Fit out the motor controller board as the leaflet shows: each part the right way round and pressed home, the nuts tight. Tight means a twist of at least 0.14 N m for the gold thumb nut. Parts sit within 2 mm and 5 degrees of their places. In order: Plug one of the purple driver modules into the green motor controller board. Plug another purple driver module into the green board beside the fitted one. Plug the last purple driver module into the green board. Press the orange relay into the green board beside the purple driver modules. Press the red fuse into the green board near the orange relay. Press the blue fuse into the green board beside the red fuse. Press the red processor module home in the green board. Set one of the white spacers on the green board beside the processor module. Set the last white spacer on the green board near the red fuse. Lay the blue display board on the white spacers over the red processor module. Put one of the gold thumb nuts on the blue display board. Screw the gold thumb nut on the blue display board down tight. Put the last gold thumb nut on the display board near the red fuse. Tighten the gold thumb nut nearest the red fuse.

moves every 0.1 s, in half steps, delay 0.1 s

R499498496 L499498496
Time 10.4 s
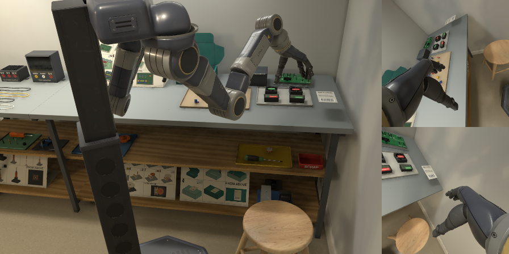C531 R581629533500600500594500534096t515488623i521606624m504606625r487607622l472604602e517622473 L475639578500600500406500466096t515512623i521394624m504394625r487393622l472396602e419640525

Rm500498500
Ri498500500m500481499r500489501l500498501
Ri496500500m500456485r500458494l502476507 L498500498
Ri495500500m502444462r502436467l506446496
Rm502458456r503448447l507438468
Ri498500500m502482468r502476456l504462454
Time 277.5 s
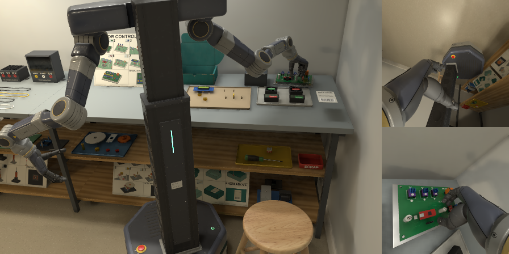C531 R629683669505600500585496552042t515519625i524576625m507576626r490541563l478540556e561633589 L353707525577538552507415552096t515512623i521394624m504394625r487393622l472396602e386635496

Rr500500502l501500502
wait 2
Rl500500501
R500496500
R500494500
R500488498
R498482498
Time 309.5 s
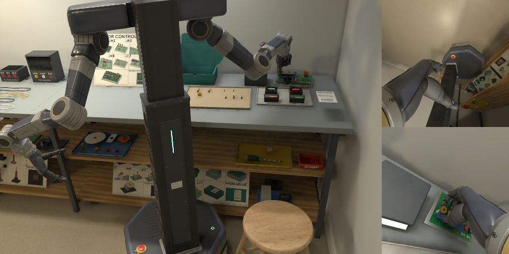C531 R607678677500600502533498595009t504531625i526565626m507545570r490542562l478541555e560636586 L353707525577538552507415552096t515512623i521394624m504394625r487393622l472396602e386635496

Rt504511499i498490498
Rt508515498i493487497
Rt510511498i494491497
hold
Rt509509498i496492497
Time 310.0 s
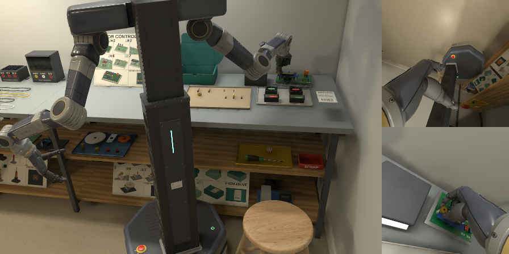C531 R607678677499600502533498595001t505536625i525558626m507545570r490542562l478541555e560636586 L353707525577538552507415552096t515512623i521394624m504394625r487393622l472396602e386635496

Rt510510497i496492496
Rt510510497i495492496
Rt511511496i495491496
Ri495490496
Rt510513495i496489496
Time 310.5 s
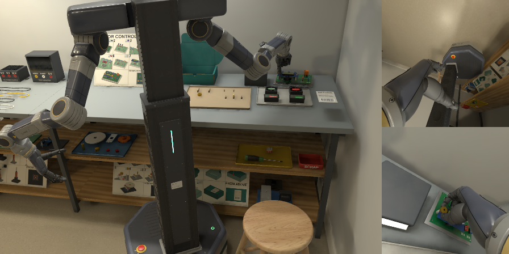C531 R607678677500600502532498595005t510533625i520561625m507545570r490542562l478541555e559636586 L353707525577538552507415552096t515512623i521394624m504394625r487393622l472396602e386635496

hold
Rt504500499i498501500
Rt502498499i499503500
Rt501496500i499505500
Rt498497500i501504500
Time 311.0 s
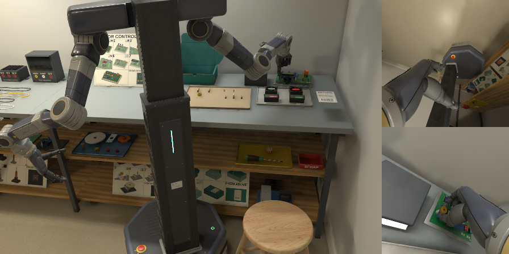C531 R607678677500600502533498595009t516530624i515565625m507545570r490542562l478541555e560636586 L353707525577538552507415552096t515512623i521394624m504394625r487393622l472396602e386635496

Rt492499500i506501500
Rt487503500i512497500
Rt486507500i513494500
Rt492508500i508493500
Rt500510500i500491499
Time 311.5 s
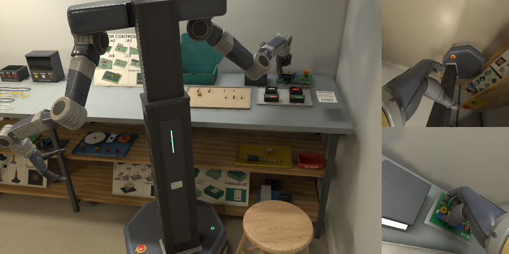C531 R607678677499600502533498595008t502532625i528563626m507545570r490542562l478541555e560636586 L353707525577538552507415552096t515512623i521394624m504394625r487393622l472396602e386635496

Rt507513498i495488497
Rt509515497i494487496
Rt509509498i495492497
Rt509509498
Rt509509498i495492497
